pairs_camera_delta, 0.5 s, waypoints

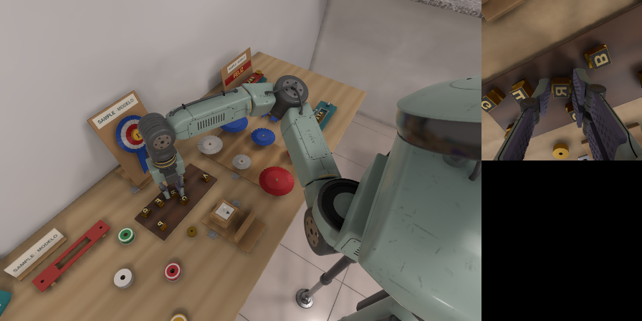R -204 90 800, -5 63 78, 86 -37 35, 27. Base. Camera 1586, 4 -62 -78

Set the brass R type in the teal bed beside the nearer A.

position x=+0 y=+0 z=+0 grip=-13
